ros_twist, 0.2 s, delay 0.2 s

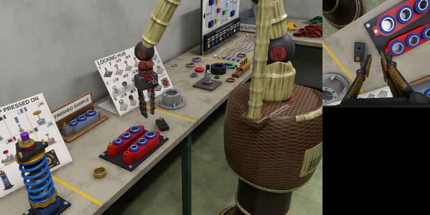R 429 325 112, 0 1 -100, 18 98 1, 27. Base. Camera -576 1043 799, 69 -54 -48, -64 -77 -5

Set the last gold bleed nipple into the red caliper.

twist: {linear: {x: 0.024, y: -0.140, z: -0.057}, angular: {x: 0.00, y: 0.00, z: 0.59}}
gripper: {position: 0.026}
cmd_vel: {linear: {x: 0.000, y: 0.000}, angular: {z: 0.00}}
